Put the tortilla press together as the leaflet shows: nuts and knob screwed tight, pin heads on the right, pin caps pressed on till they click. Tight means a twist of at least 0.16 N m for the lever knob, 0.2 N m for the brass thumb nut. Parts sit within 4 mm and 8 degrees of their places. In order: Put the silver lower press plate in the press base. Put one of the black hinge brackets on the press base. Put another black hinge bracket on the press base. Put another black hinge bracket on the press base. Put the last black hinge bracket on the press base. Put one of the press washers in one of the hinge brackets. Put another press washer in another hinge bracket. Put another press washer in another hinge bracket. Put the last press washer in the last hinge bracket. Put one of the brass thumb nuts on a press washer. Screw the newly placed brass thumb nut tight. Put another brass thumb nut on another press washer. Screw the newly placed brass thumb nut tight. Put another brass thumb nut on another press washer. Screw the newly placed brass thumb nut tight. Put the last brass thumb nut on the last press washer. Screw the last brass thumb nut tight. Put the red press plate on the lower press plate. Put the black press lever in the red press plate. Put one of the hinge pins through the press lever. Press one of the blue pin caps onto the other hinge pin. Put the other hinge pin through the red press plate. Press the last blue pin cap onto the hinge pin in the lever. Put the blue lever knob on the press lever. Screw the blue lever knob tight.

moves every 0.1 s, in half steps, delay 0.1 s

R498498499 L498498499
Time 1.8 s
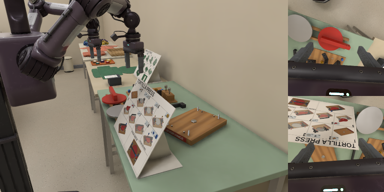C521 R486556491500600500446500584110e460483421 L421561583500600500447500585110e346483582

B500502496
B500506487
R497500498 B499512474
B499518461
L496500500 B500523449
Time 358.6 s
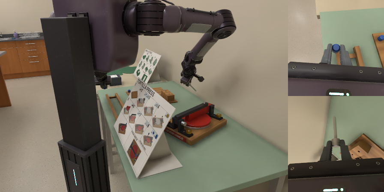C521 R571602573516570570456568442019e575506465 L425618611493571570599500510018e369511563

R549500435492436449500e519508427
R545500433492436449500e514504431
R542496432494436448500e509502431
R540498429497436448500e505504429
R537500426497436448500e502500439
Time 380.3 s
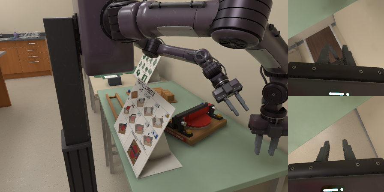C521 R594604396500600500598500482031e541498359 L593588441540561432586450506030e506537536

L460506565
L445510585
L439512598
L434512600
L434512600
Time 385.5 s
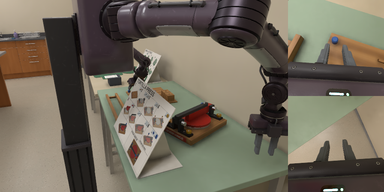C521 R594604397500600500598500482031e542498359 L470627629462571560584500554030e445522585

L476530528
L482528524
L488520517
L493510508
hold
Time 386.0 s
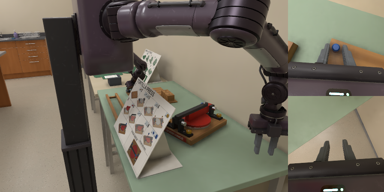C521 R594604397500600500598500482031e542498359 L466634635462571560584500554030e445524584

hold
L498498499500500500470
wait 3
L499498497
hold
hold
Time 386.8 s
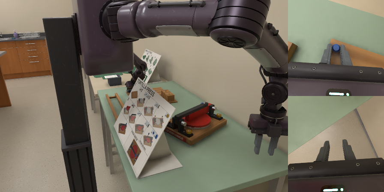C521 R594604397500600500598500482031e542498359 L466634634462571560585500553019e445524584

hold
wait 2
R489500513502500501503 L498480499
R479504533503496503500 L498458499
R462508559506488513500 L498436499
R449510580512482523500 L500424494498500499500
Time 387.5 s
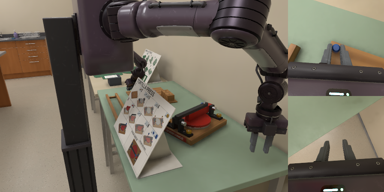C521 R590605404495600502599505487034e543498361 L466626634463571560585500553019e442519586

R440512594517476531500 L509436473494498498500
R436512599522472535500 L520458445489496496500
R436510599526472536500 L533480412480492491500
R436508599529472535500 L541496387468490488500
R434510599531474533500 L544504376463488486500
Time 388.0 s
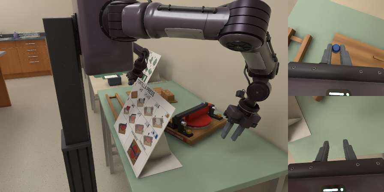C521 R572609431462591517592536516034e553504376 L474616617466582546582502557019e438514587

R436508599532474531500e527528574 L545504374459486483500
R436506599534476530500 L546504372459486483500e512498502
R437506597537478529500 L546504370457486484500
R441508592534482526500 L549504369457486484500
R449506586527486521500 L547502368457486484500
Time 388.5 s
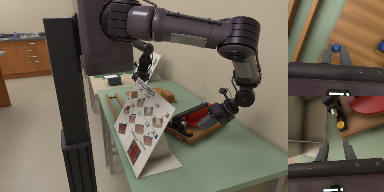C521 R556611456435571529574549546034e557511391 L486617586476596512576511564019e439514587

R460504565517492512500 L547500368457486484500
R474502542509496505500 L549500369457486484500
R486502517 L549498369457486484500
L549496369456486486500
R499500496 L551496367456488486500
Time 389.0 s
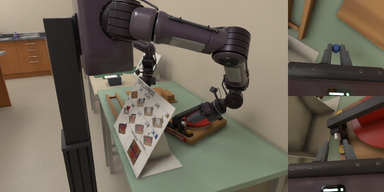C521 R549612469428561532567550555034e558518402 L500617552491596472570526566019e441517587

L551496369456488486500e517526493
L550494371456486486500e520528492
L550492373456486486500
L548492372458488486500
L549492375460488487500
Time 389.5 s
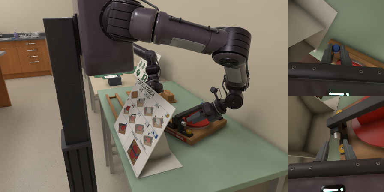C521 R549612469428561532567550555034e558518402 L514616518508578437567542561019e445525584

L547494381468490490500
L541500393477492493500
L529510423487496496500
L516520457
L504514480
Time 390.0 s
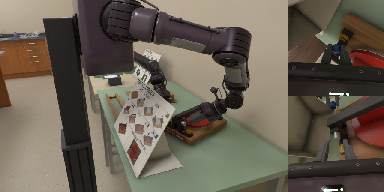C521 R549612469428561532567550555034e558518402 L525617492517561423567550554019e453539577

hold
L497500501
hold
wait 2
R497498497
R497500495
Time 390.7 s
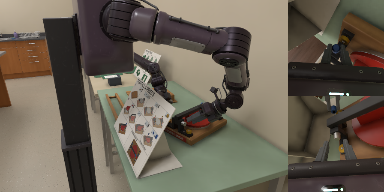C521 R549612469428561532567550555034e558518402 L526618491517561423567550555019e454540576

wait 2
R498498499
hold
R495502503
R489508509
R481514515
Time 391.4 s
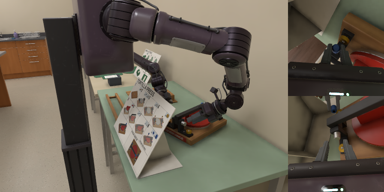C521 R548613469428561532567550555034e557519402 L526618491517561423567550555019e454540576

R474520517
R474520515
R478516510
R484510503
R492504499
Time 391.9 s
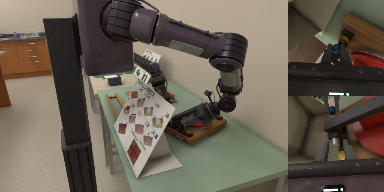C521 R543618473428561532567550555034e556522403 L526618491517561423567550555019e454540576

hold
hold
R498498499500500500466
hold
hold
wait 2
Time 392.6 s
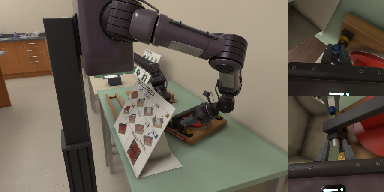C521 R542618473428561532567550555024e556523403 L526618491517561423567550555019e454540576

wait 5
L501500498
L505500497500498500500
L508500496
L508498494
L507498492
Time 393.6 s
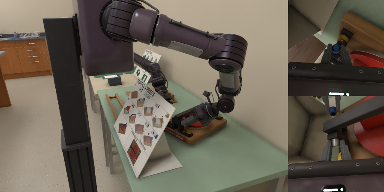C521 R542618473428561532567550555019e556523403 L527618491518561423567550555019e455541576

L505498491
L505500491
L505500491
L503498490
L505498491
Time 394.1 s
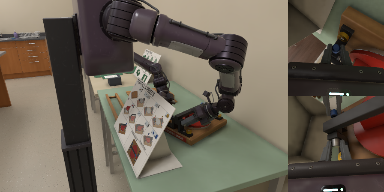C521 R542618473428561532567550555019e556523403 L529618489518561423567550555019e457542574

L506498489
L505498491
L502498492
L501500496
hold
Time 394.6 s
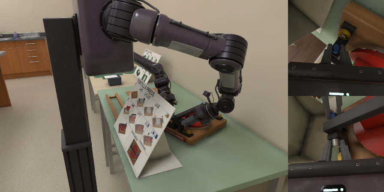C521 R542618473428561532567550555019e556523403 L531618487518561423567550555019e458543573

L498498499
hold
L499498497
R496498501 L502498494
R495500503 L502498492
R492500504 L504498493
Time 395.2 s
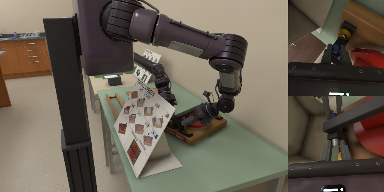C521 R542618473428561532567550555019e556522403 L531618487518561423566550555019e458543573

R491500508 L505498491
L506498489
R489500509 L506498487
R488500511 L508498488
L509498486
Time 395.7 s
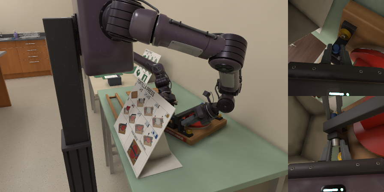C521 R542618473428562531567550555019e556522404 L531618486517562423566551555019e459543573

R486500512 L509498486
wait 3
R489500509 L506498489
R492500506 L504498493
R492498504 L502498494
R496498501 L499498497
R496498499 L495498503
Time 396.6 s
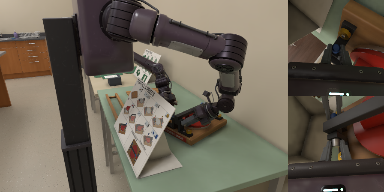C521 R543618473428562532567550555019e556522404 L531618487517561423567550555019e459543573

R497500497 L494498504
R499500496 L492498506
L492500506
hold
hold
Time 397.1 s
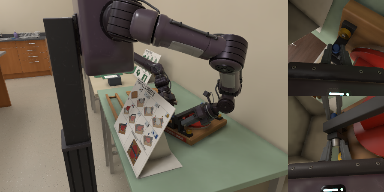C521 R542618473428561532567550555019e556523403 L531618487518561423567550555019e458543573

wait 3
L495500503
R499500497498500499512 L498500499500502500512
hold
R498498499501500498500
hold
hold
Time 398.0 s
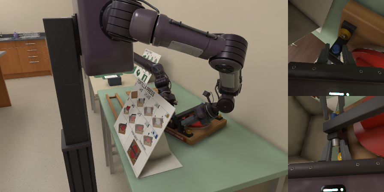C521 R542618473428562532567550555022e556523403 L531618487518561423567550555031e458543573

hold
hold
hold
R511488491 L494488511e501486509
R526474485 L492478525
R531464483 L493468535
